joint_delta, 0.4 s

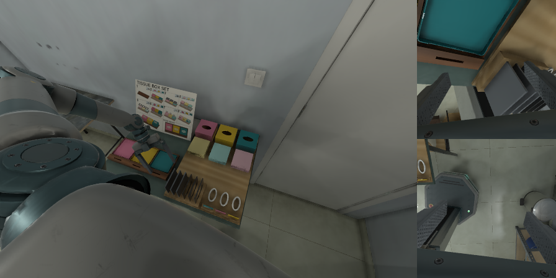R joints 105 69 -70 139 -60 107 -104, 352 -329 551, 0 0 -100, 0 -100 0, 128. L joints 60 78 -115 97 126 -44 32, 310 440 85, -17 -56 -81, 74 -62 27, 122. Torso joints 922. Base. Camera 117 39 837, 50 30 -81, 52 -86 0

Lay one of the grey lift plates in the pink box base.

L403490538428756448389500 B500500500
